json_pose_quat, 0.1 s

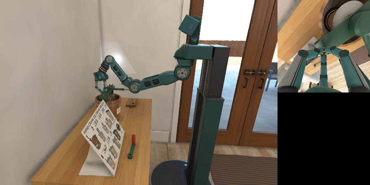R 642 -56 293, -4 0 -100, -94 -33 4, 10, tips 0 -11 152, 11 7 153, -13 8 152. Base. Camera 294 1113 710, 6 -94 -33, -100 -7 1
{"arm": {"position": [0.642, -0.056, 0.293], "rotation": [0.014, 0.814, -0.581, -0.016], "gripper": 0.010, "thumb": [0.000, -0.011, 0.152], "index": [0.011, 0.007, 0.153], "middle": [-0.013, 0.008, 0.152]}, "base": [0.000, 0.000, 0.000]}

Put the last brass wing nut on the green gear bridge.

{"arm": {"position": [0.642, -0.056, 0.287], "rotation": [0.014, 0.814, -0.581, -0.020], "gripper": 0.000, "thumb": [0.001, -0.003, 0.148], "index": [0.000, 0.003, 0.147], "middle": [0.002, 0.005, 0.145]}}
